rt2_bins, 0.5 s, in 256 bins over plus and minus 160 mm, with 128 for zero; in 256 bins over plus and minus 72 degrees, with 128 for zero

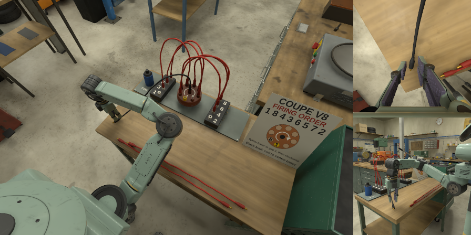R 553 325 66, 7 -3 -100, -40 -92 0, 27. Base. Camera 320 -214 851, 42 27 -86, 53 -85 -1

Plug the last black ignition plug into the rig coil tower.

0 127 129 103 127 126 114 198 128 128 128
